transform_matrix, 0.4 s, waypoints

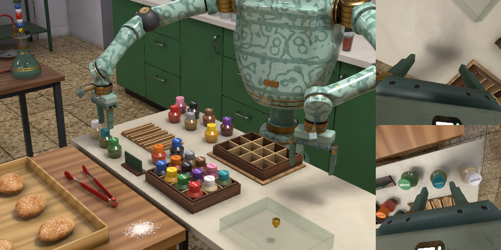R 495 -498 95, -1 0 -100, -37 -93 0, 54. L 484 276 119, 0 0 -100, 0 -100 0, 110. Base. Camera 1941 694 916, -79 -46 -41, -50 86 0
right matrix: 0.930 -0.368 -0.010 0.495 -0.368 -0.930 0.001 -0.498 -0.010 0.003 -1.000 0.095; gripper: 0.054
left matrix: 1.000 0.001 -0.001 0.484 0.001 -1.000 0.000 0.276 -0.001 0.000 -1.000 0.119; gripper: 0.110
base: 0.000 0.000 0.000

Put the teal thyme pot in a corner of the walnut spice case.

right matrix: 0.930 -0.368 -0.010 0.499 -0.368 -0.930 -0.001 -0.501 -0.009 0.004 -1.000 0.063
